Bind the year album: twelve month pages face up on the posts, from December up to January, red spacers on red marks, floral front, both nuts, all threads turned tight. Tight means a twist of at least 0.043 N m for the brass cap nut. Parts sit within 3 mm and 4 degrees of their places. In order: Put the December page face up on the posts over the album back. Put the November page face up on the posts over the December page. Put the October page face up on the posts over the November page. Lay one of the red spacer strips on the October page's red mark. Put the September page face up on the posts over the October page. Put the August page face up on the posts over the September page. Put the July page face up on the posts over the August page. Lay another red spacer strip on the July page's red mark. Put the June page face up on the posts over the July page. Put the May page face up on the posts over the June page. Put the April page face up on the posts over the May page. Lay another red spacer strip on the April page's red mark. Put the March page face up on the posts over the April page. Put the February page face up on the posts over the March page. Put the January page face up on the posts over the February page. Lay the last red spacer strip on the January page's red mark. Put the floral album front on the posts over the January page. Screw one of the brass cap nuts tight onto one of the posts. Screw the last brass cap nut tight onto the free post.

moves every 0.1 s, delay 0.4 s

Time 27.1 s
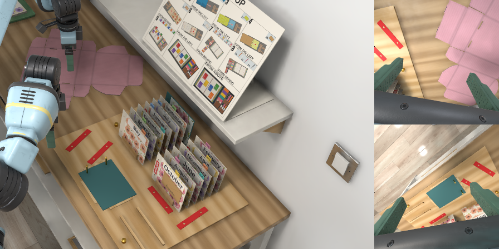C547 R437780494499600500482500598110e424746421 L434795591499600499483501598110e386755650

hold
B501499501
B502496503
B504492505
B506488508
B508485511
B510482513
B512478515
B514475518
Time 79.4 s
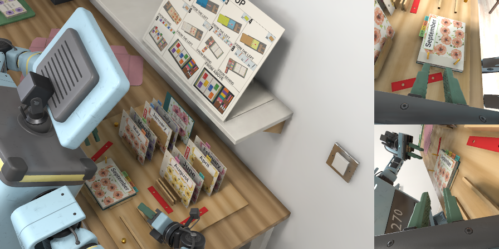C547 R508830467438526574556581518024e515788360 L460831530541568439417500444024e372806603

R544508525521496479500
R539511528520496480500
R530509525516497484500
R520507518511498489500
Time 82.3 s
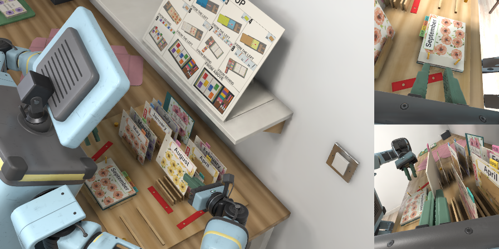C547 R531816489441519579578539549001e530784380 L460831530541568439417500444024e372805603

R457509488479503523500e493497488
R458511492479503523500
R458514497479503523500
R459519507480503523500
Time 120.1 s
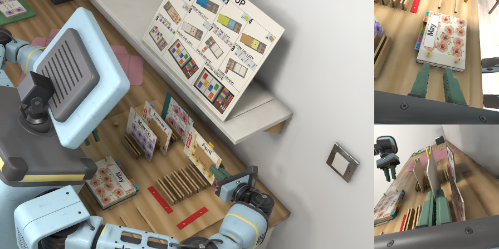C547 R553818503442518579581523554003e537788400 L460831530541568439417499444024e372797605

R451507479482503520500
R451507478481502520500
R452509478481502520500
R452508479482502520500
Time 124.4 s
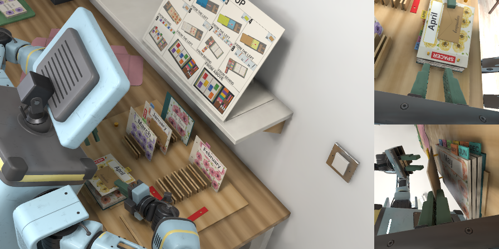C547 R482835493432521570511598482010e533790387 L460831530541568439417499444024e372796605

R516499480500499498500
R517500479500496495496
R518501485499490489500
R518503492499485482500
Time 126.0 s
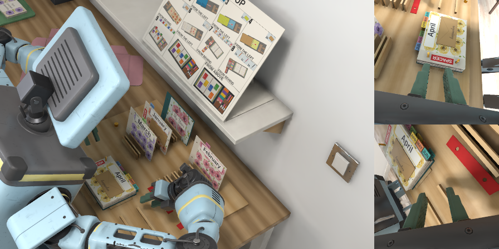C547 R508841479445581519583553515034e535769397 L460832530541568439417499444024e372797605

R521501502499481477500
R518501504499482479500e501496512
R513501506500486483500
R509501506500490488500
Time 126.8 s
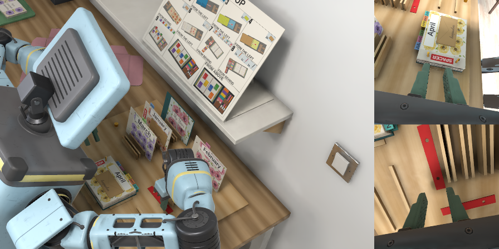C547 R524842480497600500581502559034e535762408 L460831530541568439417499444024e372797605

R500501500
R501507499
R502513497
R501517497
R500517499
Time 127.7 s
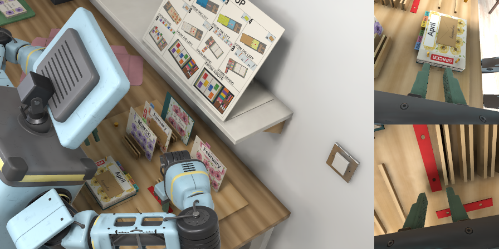C547 R525847479499600500580501560034e536765409 L460831530541568439417499444024e372797605

R500500500
hold
R500500500500500500494
R500501500
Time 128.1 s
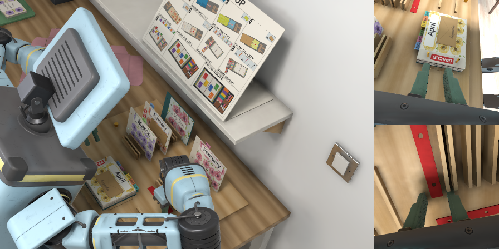C547 R525851480499600500580501560034e537767410 L460831530541568439417499444024e372797605

R500501500500500500467
R500501500
hold
hold
R500499500
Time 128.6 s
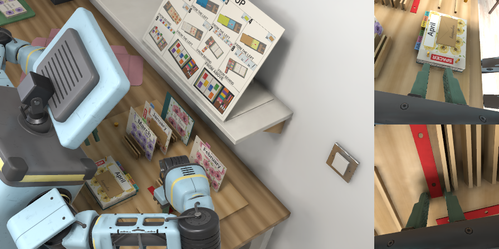C547 R525851479499600500580501560020e537767410 L460831530541568439417499444024e372797605

R500489500
R498478501500501500500
R489473504500507500500e496484501
R478475507500515500500e495480509
R465484511500523500500
R457493515500528501500
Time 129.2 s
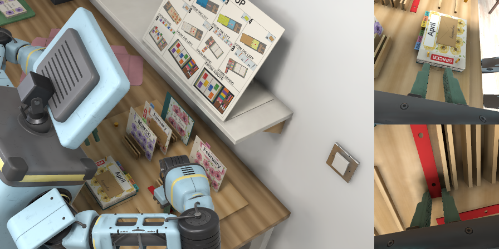C547 R525848480499600500580500560019e536765409 L460831530541568439417499444024e372797605

R454498516500530501500
R453499516500531501500e492485539
R453499516500531501500
R453498516500531501500
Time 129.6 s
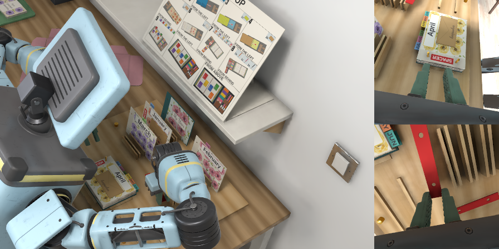C547 R514840484500600500593500537019e534758416 L460831530541568439417499444024e372797605

R453498516500531501500
R453498516500531500500
R453499515500531500500e476487544
R453499515500531501500e472486542
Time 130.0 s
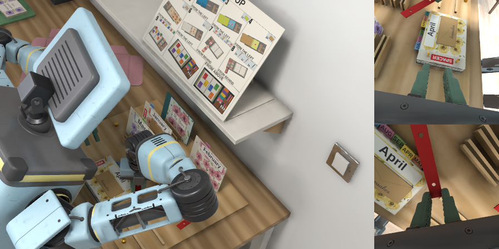C547 R494839491499600500600501492019e531752434 L460831530541568439417499444024e372797605

R454498516501531501500
R456498515500529501500
R465499511500523501500e479500527
R475499508500517500500e490508519
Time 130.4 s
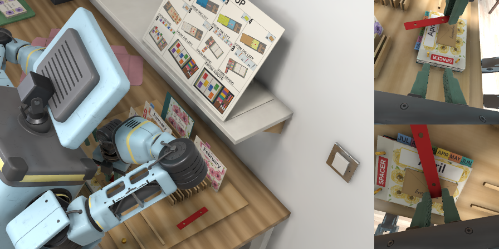C547 R476838497500600500589500454019e524748449 L460831530541568439417499444024e372797605

R487500504500509500500
hold
hold
hold
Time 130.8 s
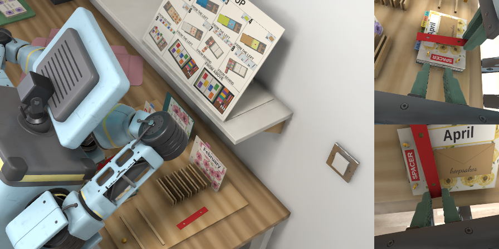C547 R457837504499600500561500421019e512745466 L460832530541568439417499444024e372797605

hold
hold
R501500500
hold
hold
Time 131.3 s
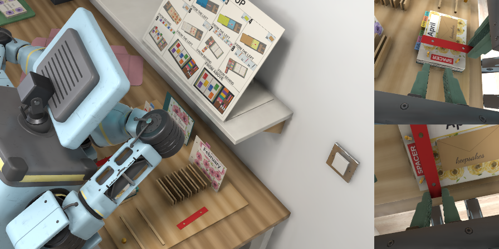C547 R455837505499600500557500418019e511746467 L460831530541568439417499444024e372797605

hold
R497502506 L504501511496500498500
R494504511 L508501524492500497500
R493505513 L512501538487499495500
R494504511 L517501546483499493500
R497505507 L521502549481499493500
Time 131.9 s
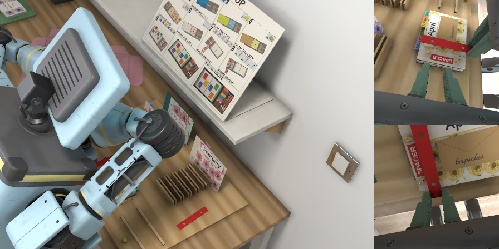C547 R455838506499600500557500418019e511746468 L461832531542566437417499444024e371797605

R499506502 L523502548481499492500
R500506500 L527504545481499492500
R500505500 L530505542482499493500
R500504500 L526505533486499494500
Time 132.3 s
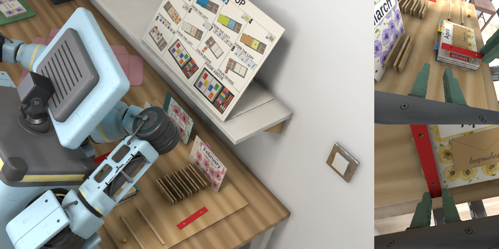C547 R453840511500600500557500418019e508748472 L468832550547546425418492443024e366800603

L519504523490499496500
R500500500 L510502512495499498500
L504501504498499499500
hold
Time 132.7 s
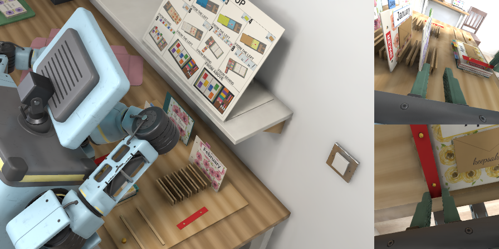C547 R453842511499600500557500418019e508750473 L480834568552520417418486445024e376811602

hold
R500506500 L505499493e502507497
R500511500 L510499486501500500493e505513495
R500509500 L513500479501500499500e508517494
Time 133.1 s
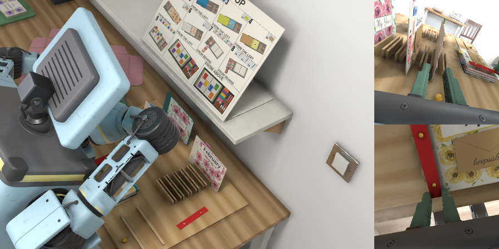C547 R453842511499600500557500418019e508750473 L483834571553515417418484445024e379814601

R500503500500500500511 L515499477502500497500e509514495
L513499479502500497500e508510496
L510499484502500497483e506505498
L505500491
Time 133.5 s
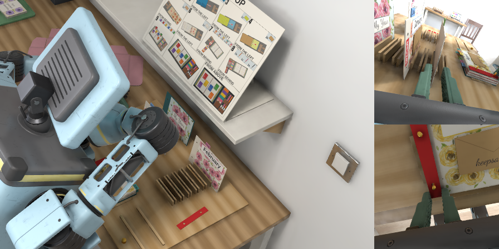C547 R453845511499600500557500418019e508751474 L486834567553515417418485445017e380816600

L502500497501500499500
hold
R500498500
R500489500501500500500
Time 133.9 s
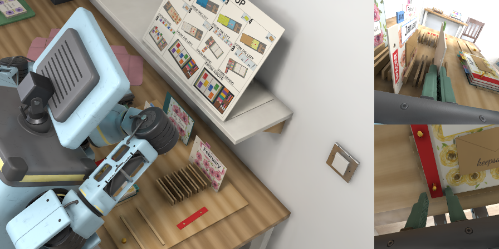C547 R453845511499600500557500418030e508751474 L491834558554515417417490445002e384821599

R503479500502499500494
R514475499510495503500
R525476498518491506500
R532478497523488507500
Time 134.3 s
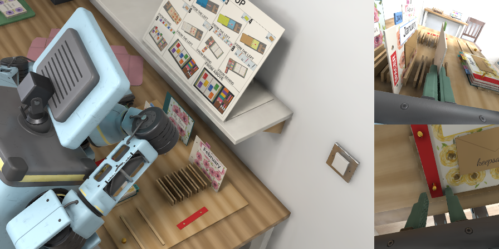C547 R453843511499600500557501418030e508750473 L491834558554515417417491445001e384821599

R533480496525487507500 L500498500
R532480495526487508500e539516423 L500490500
R532480495526487508500e533524418 L501480501
R532481493525487508500e524531418 L503472503499500501500
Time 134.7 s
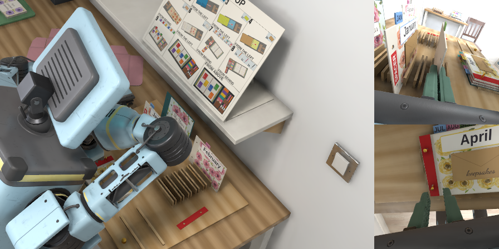C547 R462833510492597523565523428024e521746454 L491834558554515417417491445001e384821599

R530483491524487508500e514534421 L505468504498500503500
R525487490521489506500 L500471499496500506500
R520491490517492505500 L492477492494500508500
R516492490515492505500e499537453 L489479490493500509500
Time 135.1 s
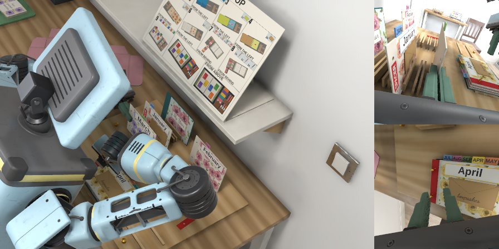C547 R475824507474580555572554457024e534756419 L491826559554516417417490445001e384818600

R515493488515492505500e495546457 L489485486493500509500
R516496486516492504500e491549457 L490492478493500509500
R515497484516492504500e486547463 L490498472493500509500
R513497483516491504500 L489500472492500510500
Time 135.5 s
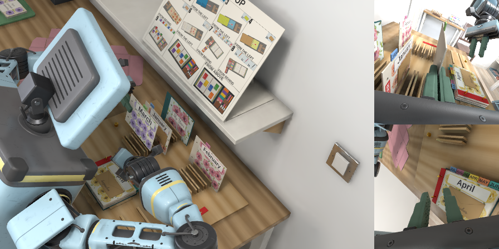C547 R483820503461561569572567481024e535766399 L490816557552516416419479446001e384814602

R513497482516491505500 L489501471492500510500
R514498481516492505500 L490502469492500510500
R514497481516492505500 L491501467492500510500
R512497482515492505500 L489501462491501512500
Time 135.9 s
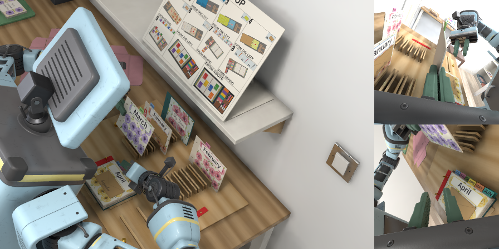C547 R490818495448539576568573508024e528790378 L484813546550514414424460449001e380811602

R510498485513493504500 L487501458490501514500
R506499492508496502500 L489501464491500512500
L492500474494500508500
R499499500 L496500487497500504500
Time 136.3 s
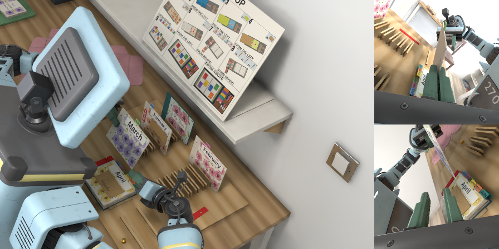C547 R496817487437518576560573533024e522797370 L479814531547512413432442456001e379811602

L499500496
hold
hold
R495500507
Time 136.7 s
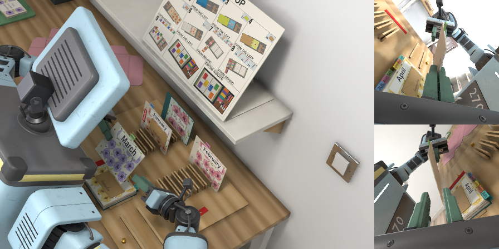C547 R497816485434512574558571540024e522798369 L475814520545510412441429462001e381811602

R490500515
R486500521500501499500
R484500523
R485500520
R489500516500500500476
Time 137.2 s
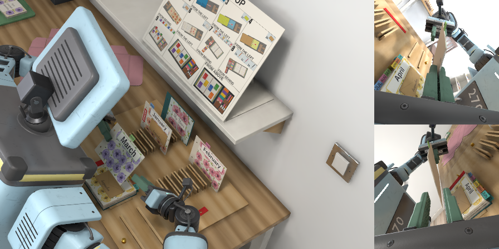C547 R496816487434512574558571540024e523800372 L475814520545510411441429462001e381811602

R494500509
hold
hold
L500500500500500500523
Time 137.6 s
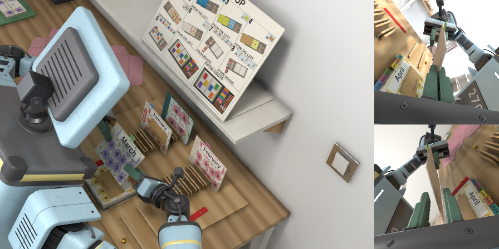C547 R490816496435512575558571539024e527803379 L475814520545510411441429462001e381811602

hold
hold
hold
R501500499 L499500502
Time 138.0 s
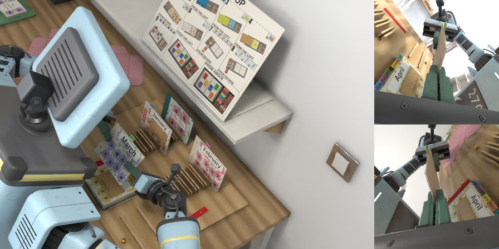C547 R489816497435512575559571539001e527803380 L475814520545510411441429462004e381811602

R504502493498500502500 L494499510
R506505487495501505500 L489499517502501500500
R502510487489501510500 L486504518509503497500
R496516491483502515500 L485511514517504494500
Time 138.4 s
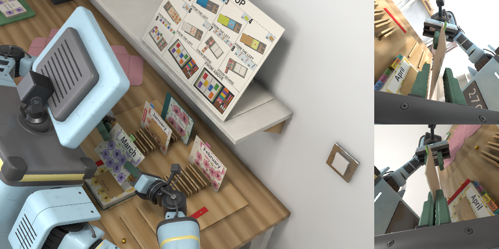C547 R489816497435512575559571539001e527803380 L475814520545510411441429462024e380811602

R493519493479502518500 L486516509523505493500
R491519493477502519500 L486519504527507492500
R491520493477503520500 L487520502529507491500
R492519494479503519500 L488520503529507490500
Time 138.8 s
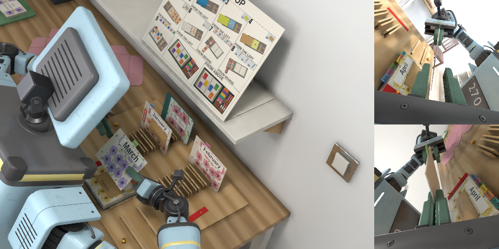C547 R490819493434514574550581530001e525802376 L471815526543517411438435457024e374807603

R493515495483502515500 L488519503529507491500
R495511497487501510500e503497503 L489518504527507492500e500488503
R497506498493500505500e503496502 L491514504522505493500
L494509503516504495500
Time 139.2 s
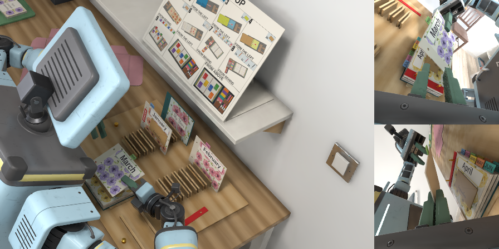C547 R486828490433517572524597499001e525802376 L465824528540545420426465443024e372801604

L497505501509502497500
hold
hold
hold
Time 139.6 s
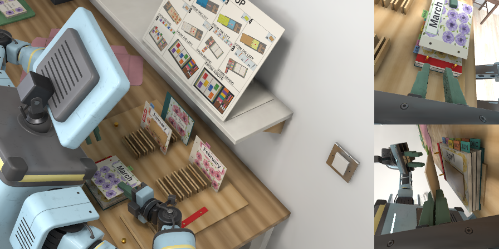C547 R484832489431519570510598483001e526801377 L460831530541565436418496443024e372797605

R496501505500501500500
R491502511
R489503513
R490504511501501500500
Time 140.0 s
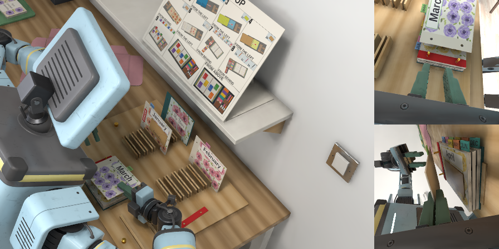C547 R484832489431519570511598483001e526801377 L460832530541568439417500444024e372797605

R494505506
R497506502
R500507501
R500507500
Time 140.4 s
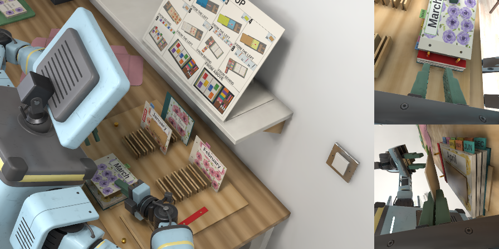C547 R481833493432519570510598483001e528803381 L460832530541568439417500444024e372797605

R500505500
hold
hold
hold
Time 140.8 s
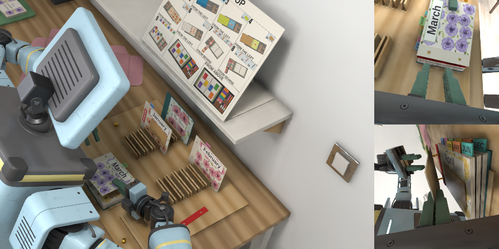C547 R480835494432518571510598484001e528805382 L460831530541568439417500444024e372797605

R500502500
R500503500500500500531
R501503500
R502502499
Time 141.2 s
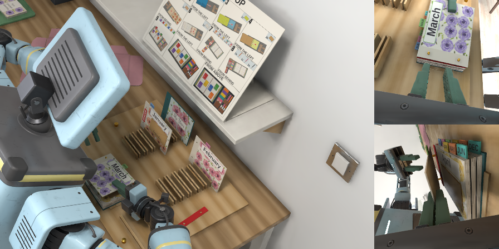C547 R480836494432519571510598484001e528805382 L460831530541568439417500444024e372797605

R506500492
R512499484
R517498479500500499500
R521498480502500497492
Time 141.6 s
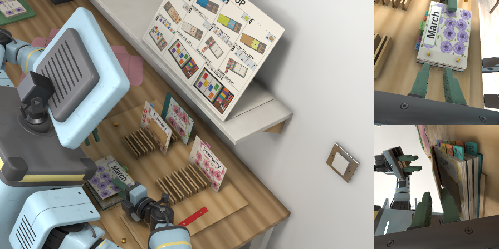C547 R480837494432519571510598484032e528806382 L460831530541568439417500444024e372797605

R532495487508499492500
R543492494513498486500
R550490497515497483500
R552490498516497482500e503494502
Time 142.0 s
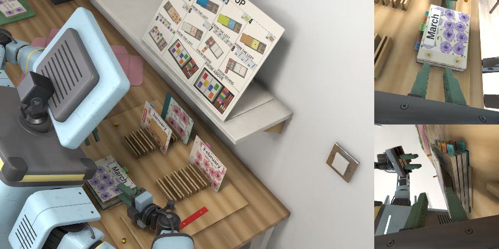C547 R487836486433519571512598485025e524802374 L460831530541568439417500444024e372797605

R553490499517497481500
R553490499517498481500
R552492500517498482500
R552494503517498481500
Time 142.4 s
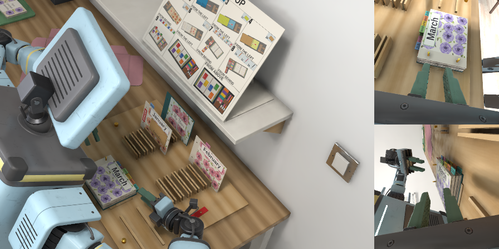C547 R507833483435520573536593506024e524800373 L460832530541568439417500444024e372797605

R552498508517497481500
R551503513517497481500
R549508517517498481500e513512537
R547511519517498481500e512512542
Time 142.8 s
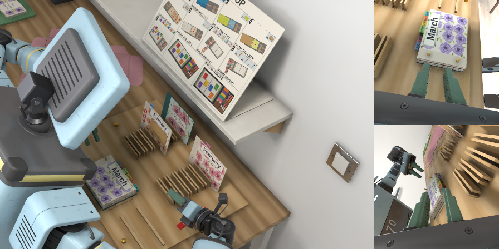C547 R530829483438520576560575529024e526802377 L460831530541568439417500444024e372797605

R545511520516498482500e510512546
R542511519515498484500
R535509516512499486500
R527507513509499489500
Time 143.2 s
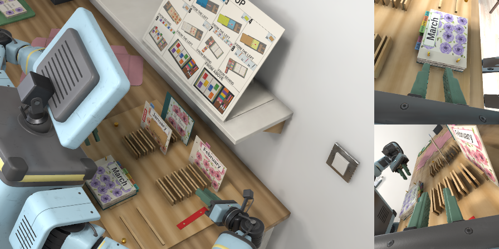C547 R552832489440519578576545547024e532807393 L460831530541568439417500444024e372797605

R516504508505500493500
hold
hold
R500500500500500500500
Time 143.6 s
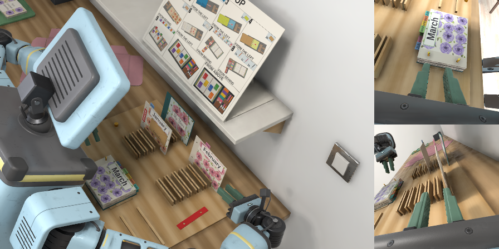C547 R568835495442517580581518555024e535810413 L460831530541568439417500444024e372797605

hold
R499500503
R495499508
R490499515500500499493
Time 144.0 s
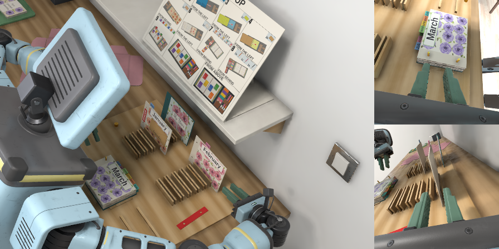C547 R569836495442517580582516555024e535810415 L460831530541568439417500444024e372797605

R485499519501500498500
R483499521502500497500
R485500518503500497500
R489500513502500497500
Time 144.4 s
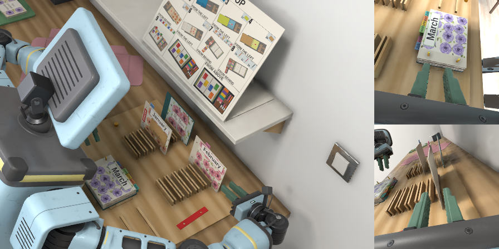C547 R567836499442517580582515556024e535811415 L460831530541568439417500444024e372797605

R494500506501500498483
hold
hold
R501497500
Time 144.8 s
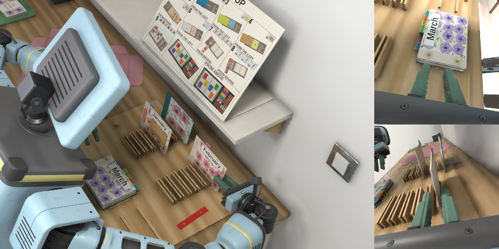C547 R561836507443518580582510556017e534812414 L460832530541568439417500444024e372797605

R501487500
R502475501500500501500
R504464503498500503500e506481501
R501460502495500507500
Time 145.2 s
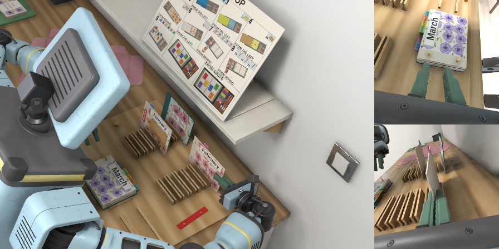C547 R561835507443518580582509556001e534812414 L460831530541568439417500444024e372797605

R486465492489501513500
R469478482484502518500
R457492476483503519500
R451503475483502519500
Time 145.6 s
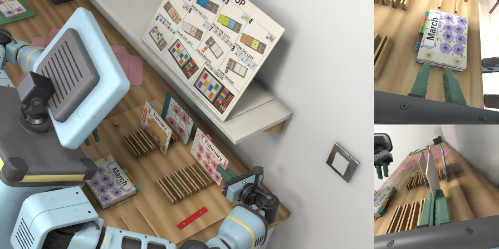C547 R562821508442517580582515556001e536805413 L460831530541568439417500444024e372797605

R449508475483502520500e489491456
R449507476482502520500
R449507475482502520500
R449508475482502520500
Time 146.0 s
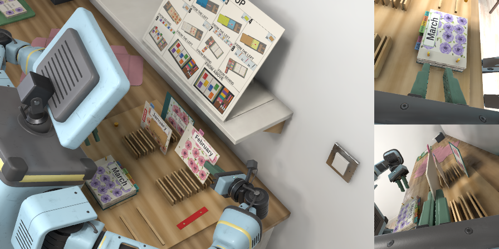C547 R544817500440520578575549545001e534802394 L460831530541568439417500444024e372797605

R449508476483502520500
R448509477483502519500
R448510481482502520500
R449513488482502520500
